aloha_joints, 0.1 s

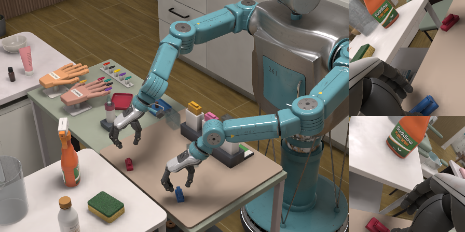R joints 105 10 -102 48 64 -69 74, 737 -151 111, -1 0 -100, 89 -46 -1, 36, tips 15 21 124, 21 72 126, 4 73 126. L joints 96 17 -92 57 78 -46 15, 708 78 63, 0 0 -100, -87 49 0, 37, tips 15 -21 125, 21 -73 126, 4 -73 125. Torso joints 199. Base. Camera 1556 1146 1279, -51 -64 -57, -77 63 -3
[1.669, 0.292, -1.609, 0.989, 1.355, -0.806, 0.257, 0.39, 0.015, -0.021, 0.125, 0.021, -0.073, 0.126, 0.004, -0.073, 0.125, 1.832, 0.167, -1.785, 0.839, 1.120, -1.213, 1.293, 0.38, 0.015, 0.021, 0.124, 0.021, 0.072, 0.126, 0.004, 0.073, 0.126, 0.199, 0.000, 0.000, 0.000]

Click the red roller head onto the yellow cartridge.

[1.667, 0.291, -1.609, 0.987, 1.356, -0.804, 0.255, 0.38, 0.015, -0.021, 0.125, 0.021, -0.073, 0.126, 0.004, -0.073, 0.126, 1.774, 0.144, -1.844, 0.793, 1.114, -1.130, 1.328, 0.38, 0.015, 0.021, 0.124, 0.021, 0.073, 0.126, 0.004, 0.073, 0.126, 0.200, 0.000, 0.000, 0.000]
